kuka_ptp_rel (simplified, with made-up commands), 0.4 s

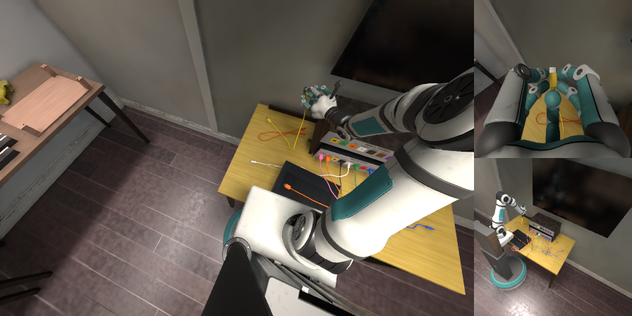R joints 6 18 130 120 56 4, 631 124 1114, 71 65 -26, 10 -46 -88, 23, tips 0 -24 147, 23 -7 147, 9 9 144, 12 -17 93, -11 -7 145. Torso joints 714. Base. Camera -2 210 1637, 39 16 -91, 37 -93 0

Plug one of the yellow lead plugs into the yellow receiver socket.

PTP_REL {A1 6.09, A2 3.62, A3 3.79, A4 -4.85, A5 2.35, A6 -2.79}
GRIP(8.1)
